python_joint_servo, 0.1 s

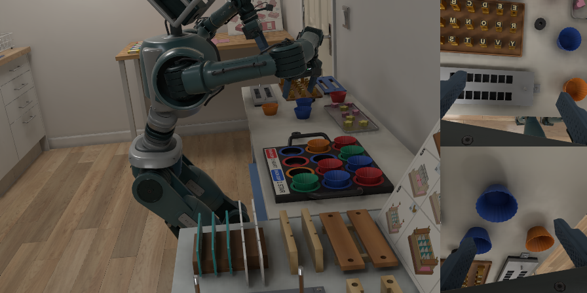R joints 99 22 -92 93 -64 75 -49, 416 27 959, -19 35 -92, -88 -47 0, 95. L joints 123 82 -84 133 -75 98 -136, 336 299 1069, 37 -6 -93, -16 -99 1, 110. Torso joints 320. Base. Camera 174 -1610 1403, -3 94 -35, 100 -1 -10
right.servo_j([1.734, 0.378, -1.606, 1.628, -1.111, 1.310, -0.850])
right.gripper.move(0.095)
left.servo_j([2.143, 1.432, -1.464, 2.323, -1.307, 1.715, -2.366])
left.gripper.move(0.110)
torso.move(0.320)
base.move(0.000, 0.000, 0.000)

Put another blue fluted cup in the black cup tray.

right.servo_j([1.777, 0.292, -1.638, 1.588, -1.153, 1.381, -0.885])
